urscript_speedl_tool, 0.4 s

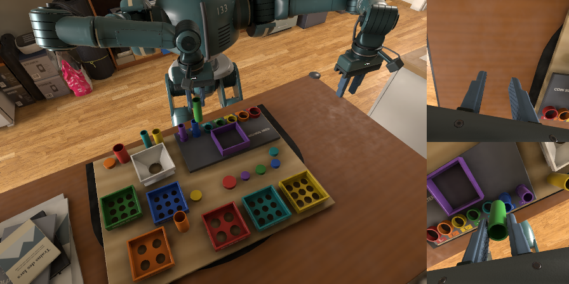R -77 496 564, 0 100 0, -99 0 -16, 25. L 375 487 580, 1 100 0, -95 1 -30, 33. Base. Camera 683, -4 77 63, 100 5 0

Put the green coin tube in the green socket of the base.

speedl(in_tool([-0.075, -0.161, 0.090, 0.00, 0.00, 0.00]), a=5) # right
rq_move(255) # right
speedl(in_tool([0.000, 0.000, 0.000, 0.00, 0.00, 0.00]), a=5) # left
rq_move(179) # left
set_base([0.000, 0.000, 0.000])
